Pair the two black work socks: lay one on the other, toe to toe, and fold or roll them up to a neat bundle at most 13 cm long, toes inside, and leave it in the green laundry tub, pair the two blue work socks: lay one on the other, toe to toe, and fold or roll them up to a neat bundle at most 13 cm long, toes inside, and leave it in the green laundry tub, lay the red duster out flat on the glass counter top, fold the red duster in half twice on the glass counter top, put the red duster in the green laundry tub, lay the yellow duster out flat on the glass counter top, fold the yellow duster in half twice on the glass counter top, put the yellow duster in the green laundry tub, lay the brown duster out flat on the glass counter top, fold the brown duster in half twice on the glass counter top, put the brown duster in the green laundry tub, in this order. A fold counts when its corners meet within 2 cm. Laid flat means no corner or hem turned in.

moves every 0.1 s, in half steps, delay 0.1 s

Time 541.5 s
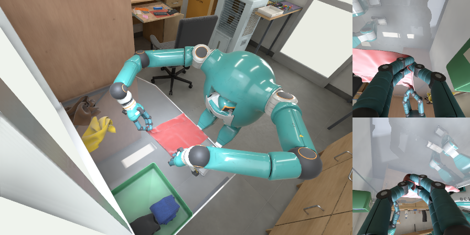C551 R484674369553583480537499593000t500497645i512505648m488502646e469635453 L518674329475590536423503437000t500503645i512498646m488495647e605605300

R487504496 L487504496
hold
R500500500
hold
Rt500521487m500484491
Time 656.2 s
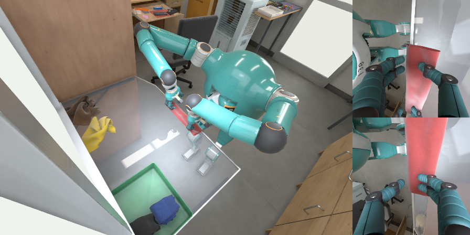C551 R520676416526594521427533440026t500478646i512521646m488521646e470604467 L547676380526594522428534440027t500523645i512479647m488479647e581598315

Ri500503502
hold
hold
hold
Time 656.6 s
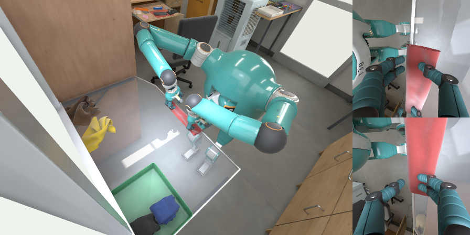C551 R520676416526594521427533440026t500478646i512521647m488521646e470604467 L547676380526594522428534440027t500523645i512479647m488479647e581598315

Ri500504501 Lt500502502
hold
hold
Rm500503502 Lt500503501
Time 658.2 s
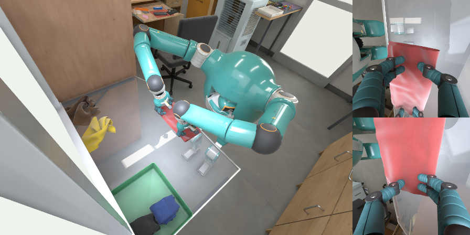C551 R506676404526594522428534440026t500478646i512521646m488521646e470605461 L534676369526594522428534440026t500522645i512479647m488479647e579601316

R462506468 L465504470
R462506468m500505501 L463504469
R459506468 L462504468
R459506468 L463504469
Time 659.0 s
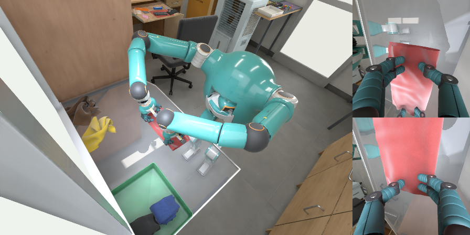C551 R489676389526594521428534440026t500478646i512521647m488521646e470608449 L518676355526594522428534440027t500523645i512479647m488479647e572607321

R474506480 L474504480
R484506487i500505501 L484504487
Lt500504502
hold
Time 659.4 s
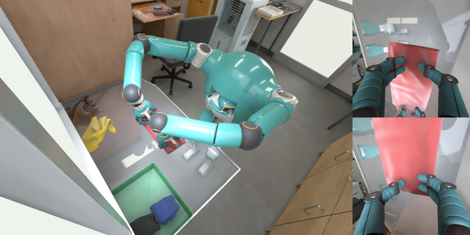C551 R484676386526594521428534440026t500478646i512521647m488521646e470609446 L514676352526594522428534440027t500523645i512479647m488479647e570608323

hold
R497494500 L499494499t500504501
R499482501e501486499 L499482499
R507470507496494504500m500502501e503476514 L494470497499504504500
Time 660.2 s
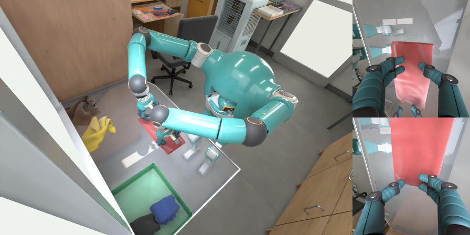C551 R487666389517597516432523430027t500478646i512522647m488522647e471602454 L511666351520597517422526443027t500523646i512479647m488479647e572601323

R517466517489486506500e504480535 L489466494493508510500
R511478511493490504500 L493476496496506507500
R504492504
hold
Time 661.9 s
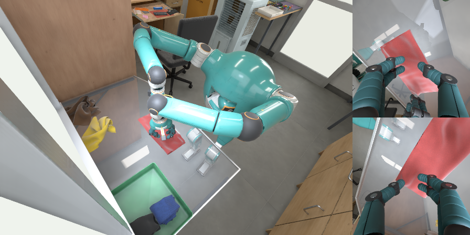C551 R497663389505600506474508404027t500478646i512521647m488521647e471600456 L504663353513599510402514488026t500522646i512479647m488479647e568602327

R517506494494468503500e501496493 L484504510503532506500
R518506493496470501500 L487506510501530507500
R517506489496470501500 L489508511501530507500
R517510489497470503500 L489510514501532504500
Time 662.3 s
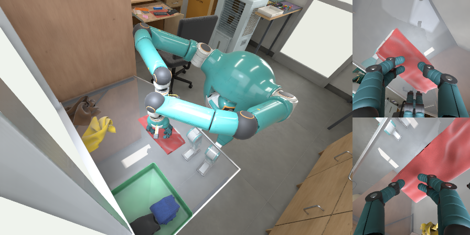C551 R500664388503600503498503400027t500478646i512521647m488521647e471600455 L500664355511599509401510512026t500522646i512479647m488479647e566603330

R516510487497470503500 L489510514501532504500
R514510486497470503500 L489510517501530504500
R517510486497470503500 L489510517501530504500
R517512486496470504500 L489512514501532504500
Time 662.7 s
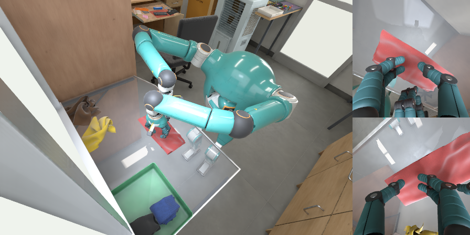C551 R504666385500600501520501402027t500478646i512521647m488521647e471602451 L498666358510599508407506535026t500522646i512479647m488479647e564605332

R516510484496470504500 L489512514501532504500
R514510486497468503500 L489512517500530506500
R516512487497468503500 L490510516500530506500
R514514489497472503500e503502483 L492512514501530504500
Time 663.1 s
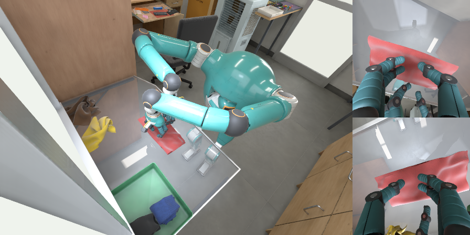C551 R507668382497600498542500409027t500478646i512521647m488521647e471603446 L495668361508599506417503556026t500522646i512479647m488479647e562607335

R511514489499476504500 L492514511501526504500
R507514490500480503500 L494516509501520504500
R507518493499484501500 L497518506500518503500
R506518494499486501500 L497518506500518503500
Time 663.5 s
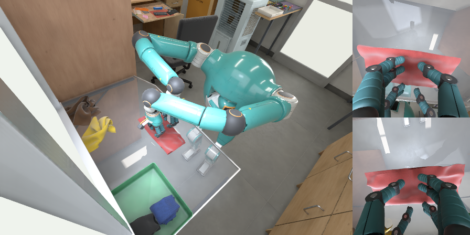C551 R510671379495600497558500419027t500478646i512521647m488521647e472604443 L494671364506600505430501571026t500522646i512479647m488479647e561609336

R503510497499490501500
hold
R500500500500500500500 L500500500
hold
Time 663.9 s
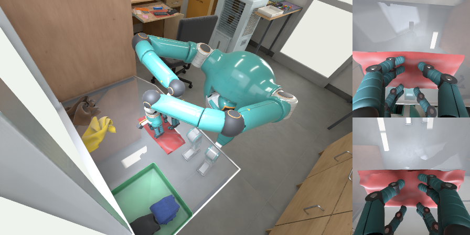C551 R510674379494600496564500423027t500478646i512521647m488521647e471606442 L493674365505600505436500576026t500522646i512479647m488479647e560611336

R500502500 L501502499
R501510499 L503510497
R501518496 L504518496
R500518497 L503518497
R500512500 L501512499
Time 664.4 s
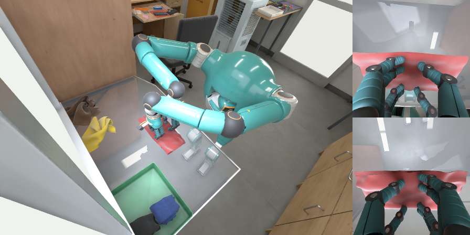C551 R510676378494600496564500423027t500478646i512521647m488521647e471607441 L494677364505600505435500576026t500522646i512479647m488479647e561612335

R500510500 L500510500
R500510500 L500508500
L499508501
hold
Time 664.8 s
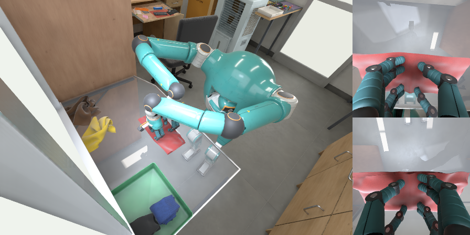C551 R511677378495600495564500423026t500478646i512520646m488521647e471608441 L494677364505600505435500576026t500522646i512479646m488479647e561613335

hold
Rt500500499 L500506500
Rt500505500i500498501m500496500 Lt500496500i500503501m500504500
Ri500497501m500495500 Lt500495500i500504501m500505500
Rt500505500i500497501m500495500 Lt500495500m500505500
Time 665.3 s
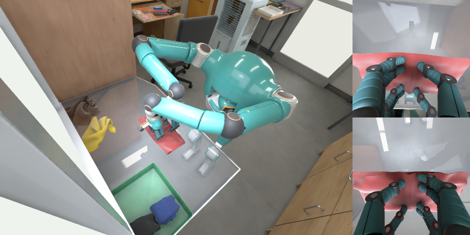C551 R511677378495600495564500423022t500480645i512519646m488520647e471608441 L494678364505600504435500576022t500520646i512481646m488481647e561613335

Rt500505500i500497501m500495500 Lt500495500i500504501m500505500
Rt500505500i500497501m500495500 Lt500495500i500504501m500505500
Rt500505500i500497501m500495500 Lt500495500i500504501m500505500
Rt500505500i500497501m500495500 Lt500495500i500504501m500505500
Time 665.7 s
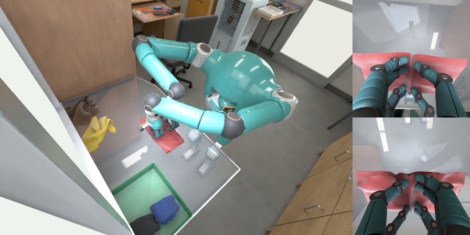C551 R511677378495600495564500423011t500486645i512514646m488514647e471608441 L494678364505600504435500576010t500514646i512488646m488487647e561613335

Rt500505500i500497501m500495500 Lt500495500i500504501m500505500
Rt500505500i500497501m500495500 Lt500495500i500504501m500505500
Rt500505500i500497501m500494500 Lt500495500i500504501m500506500
Rt500505500i500496501m500494500 Lt500494499i500505500m500506499
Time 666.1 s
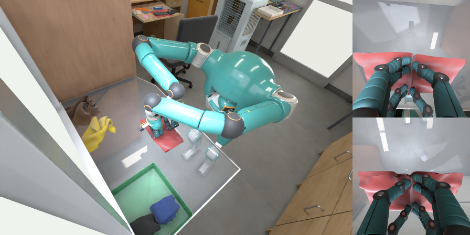C551 R511677378495600495564500423002t500491646i512510646m488510647e471608441 L494677364505600505435500576000t500509646i512492647m488491647e561613335

Rt500506499i500496500m500493499 Lt500498499i500500499m500507499
Rt500501499i500495500m500492499 Lt500496498i500502499m500503498
Rt500507497i500495498m500492497 Lt500488495i500508497m500509496
Rt500516492i500489495m500486493 Lt500480490i500515494m500515492
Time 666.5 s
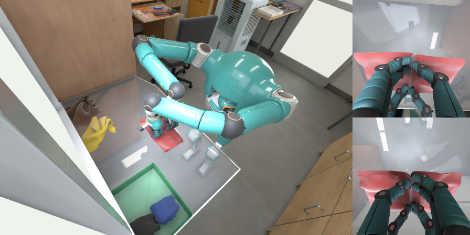C551 R511677378495600495564500423000t500491647i512508647m488507648e471608441 L494677364505600505435500576000t500509646i512493647m488493648e561613335

Rt500525487i500484492m500481490 Lt500474486i500520491m500520490
Rt500526485i500483491m500479489
hold
Lt500476486
hold
Ri500484492
hold
R500506503 L499506499
R500496503 L499496499
R500486503 L499484499e500486503
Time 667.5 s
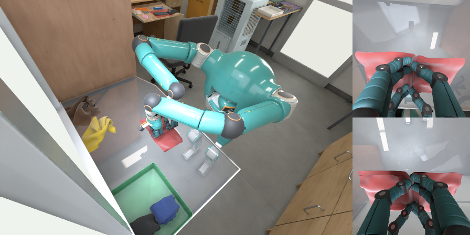C551 R510677378494600495564500423000t500493646i512506646m488506648e471608441 L494677364505600505436500576000t500507646i512494646m488494647e561613335

R501476501t500524486 L497474497e503478503
R503472503m500480489 L497470497
R501472501 L499470496
R501474501 L499472496
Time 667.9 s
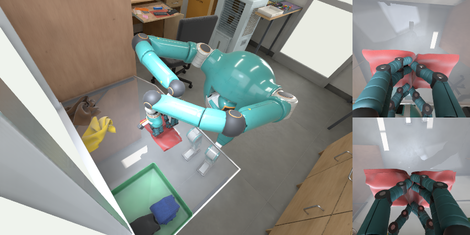C551 R510673378494600495564500423000t500493646i512507646m488506648e472606441 L494673365506600505436500577000t500507646i512494647m488495647e561609336

R501484501 L499484496
R501494501 L497494497
L497498497
hold
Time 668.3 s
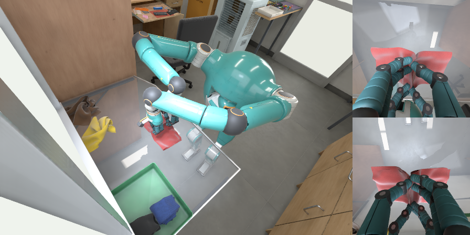C551 R510669378494600495564500423000t500493646i512506646m488506648e472604442 L494669364506600505436500576000t500507646i512494647m488495647e561608336

hold
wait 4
R501476501500498500500 L499474496499498501500
R499452501500496500500e507470507 L500450497499496501500
R499440501500494500500 L501438496499494501500
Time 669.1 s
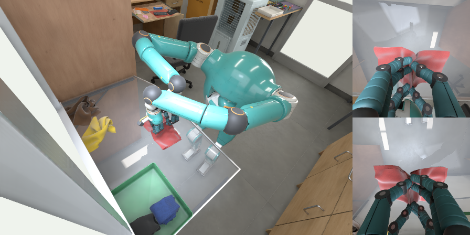C551 R510666378494600495565500424000t500493646i512506646m488506647e472603442 L494666364505600505435500576000t500507646i512494647m488495647e561607336

R500442503501492499500 L503442497500492500500
R500446503501490499500 L504446499501490499500
R501452507501488499500 L507452499501488499500
R504460513501482499500 L514460500500482497500
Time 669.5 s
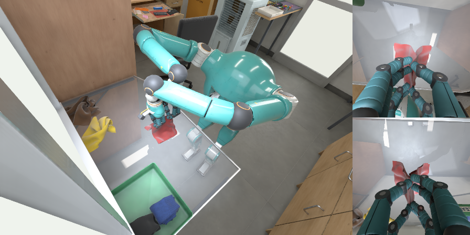C551 R510654379495600495570500428000t500493646i512507646m488506647e473597444 L495654364505600506430500572000t500507646i512494647m488495647e562600336

R509470517503478497500 L521472504500476497500
R510478521504472496500 L527480507501472496500
R510482524503468494500 L530486507503468494500
R511486525503468494500 L531488508503466494500
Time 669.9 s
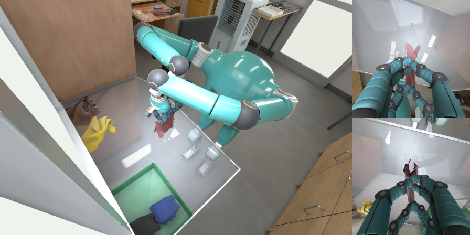C551 R512648382498600496582499442000t500494646i512507646m488506647e473595447 L500648365506600507419501558000t500507646i512494647m488495647e565596334

R510486524503468494500e500494517 L531488511503466494500
R510484524503468494500 L533486513503466494500
R511484523503468494500 L534486511501466493500
R510488521503468494500 L533488513501468493500
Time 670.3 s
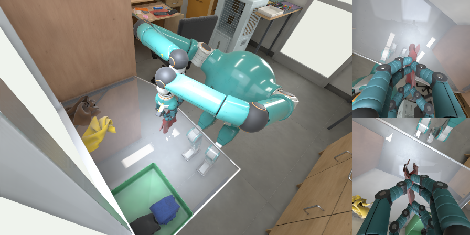C551 R514644388503600498593496464000t500494646i512507646m488506647e473594451 L507646368508599511407503536000t500507646i512494647m488495647e569593330

R509486520501468493500 L533488513501468493500
R510486521501468493500 L535488515501466493500
R510488521501468493500 L537490517500466492500
R511492520501468493500 L537494517500468492500
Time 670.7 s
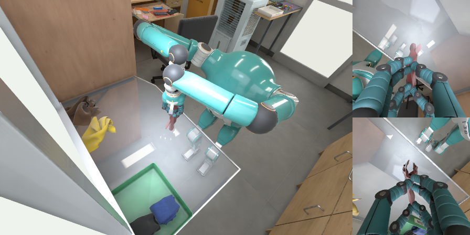C551 R516641392508600500599492487000t500494646i512507646m488506647e473595454 L514643372509599514401508513000t500507646i512494647m488495647e573590327

R513494521503468492500 L538496518501468490500
R513496521503468489500 L540498520503468489500
R513498521503470489500e499504510 L541500521501466487500e518482493
R514500520501470490500e499502510 L540500523501466487500
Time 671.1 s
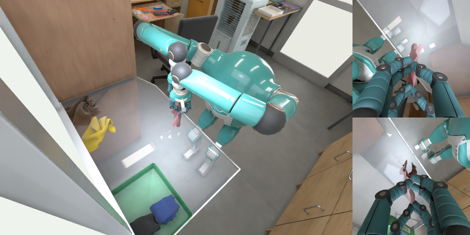C551 R520640397515599505598484514000t500494646i512507646m488506647e472597456 L523642377513597519402516486000t500507645i512494647m488495647e578586324

R516500521500468489500 L540498523500468489500
R516502521501468487500 L541500524499468487500
R514502520501468487500 L540498525500468486500
R514502517501468487500 L540498525500468486500
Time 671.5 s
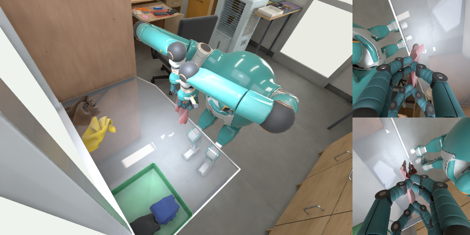C551 R523640401521597509591477534000t500494646i512507646m488506647e472598457 L531642382516596522408522467000t500506645i512494647m488495647e581583324

R516502518500470489500 L540498525500468486500
R518504518500474489500 L540500525500472486500
R520506520501478487500 L540502525500476486500
R523510523504484487500 L538508527501482484500
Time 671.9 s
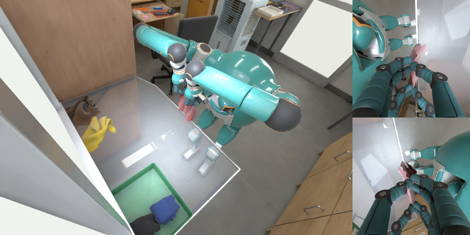C551 R527641405527595514580469552000t500494646i512507646m488506647e471601457 L539642388519595526420531448000t500506645i512494647m488495647e583580324

R527516524506490489500e499506504 L538514527504490484500
R527522524507494490500 L535522524506496489500
R524528524507498490500 L531528520506498491500
R518536518 L523536514504500493500
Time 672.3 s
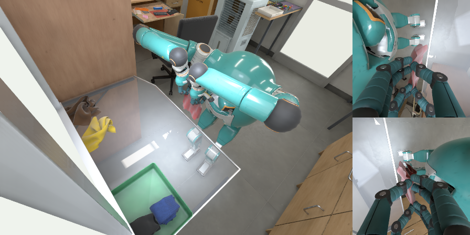C551 R533645410534592520572461557000t500494646i512507646m488506647e470603458 L546645394525592531427539444000t500506645i512494647m488496647e583581323

R510542513503502497500 L517544508503500494500
R501546504 L506546500
R490546496 L497544492e490516499
R480538486 L486538483
